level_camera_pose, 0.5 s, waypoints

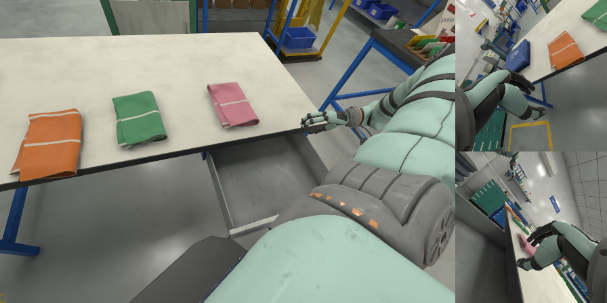R 325 445 411, -60 80 8, -80 -60 -1, 39, tips 12 13 105, 18 65 105, 3 65 105. L -413 305 16, 0 100 0, 67 0 -74, 40, tips 13 -13 104, 18 -65 105, 3 -66 105. Base. Head -43 49. Camera 1307, 10 83 55, 99 -12 0
R581611353440580508420440499039t500500500i500500500m500500500 L397576254500600500567500426040t500500500i500500500m500500500 B500500500 E500500

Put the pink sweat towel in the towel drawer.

R546612386457590502412459478039 Li500499501
